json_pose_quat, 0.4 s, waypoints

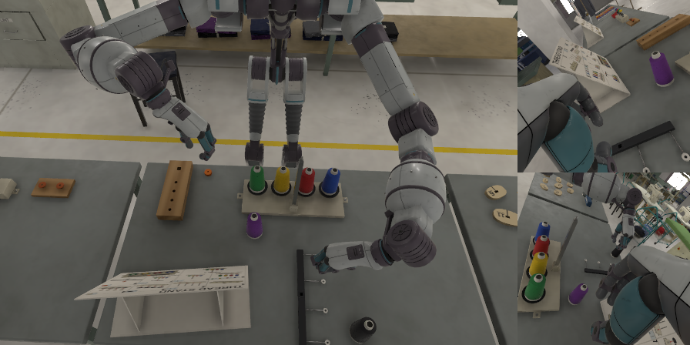R 584 -233 1123, -1 0 -100, 50 87 0, 36, tips 21 30 153, 34 86 155, 9 86 154. L 849 164 935, 0 -12 -99, -10 99 -12, 15, tips 24 -33 133, 26 -82 135, 8 -54 93. Base. Camera 1183 -31 1850, -58 -2 -81, -5 100 0
{"right": {"position": [0.584, -0.233, 1.123], "rotation": [0.006, -0.258, -0.966, 0.000], "gripper": 0.036, "thumb": [0.021, 0.030, 0.153], "index": [0.034, 0.086, 0.155], "middle": [0.009, 0.086, 0.154]}, "left": {"position": [0.849, 0.164, 0.935], "rotation": [0.004, 0.050, -0.997, 0.061], "gripper": 0.015, "thumb": [0.024, -0.033, 0.133], "index": [0.026, -0.082, 0.135], "middle": [0.008, -0.054, 0.093]}, "base": [0.000, 0.000, 0.000]}

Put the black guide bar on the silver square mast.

{"right": {"rotation": [0.006, -0.258, -0.966, -0.001], "thumb": [0.022, 0.030, 0.153]}, "left": {"position": [0.891, 0.104, 0.867], "rotation": [-0.004, 0.003, -0.998, 0.070], "gripper": 0.012, "thumb": [0.024, -0.035, 0.132], "index": [0.026, -0.079, 0.134], "middle": [0.009, -0.054, 0.092]}}
